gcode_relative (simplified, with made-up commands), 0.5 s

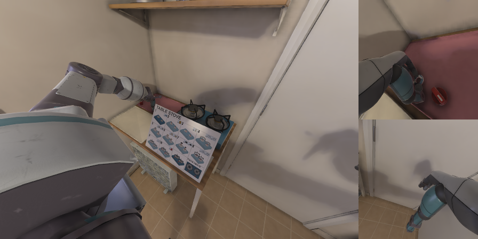R 672 -287 245, 0 0 -100, 100 0 0, 119, tips 21 -14 152, 30 130 154, 6 130 154. L 579 883 3, 0 0 -100, -58 -81 0, 17, tips 24 -31 133, 26 -83 135, 9 -54 93. Base. Head 45 42. Camera 99 59 687, 53 53 -67, 71 -71 0

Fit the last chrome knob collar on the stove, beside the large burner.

T2 G91 G1 X0.0 Y0.0 Z0.0 A0.0 B0.0 C0.0 S12.1
T2 M100 (thumb) 0.6 -2.7 -0.9
T2 M100 (index) 0.4 2.4 -0.9
T2 M100 (middle) 0.0 0.5 -3.6
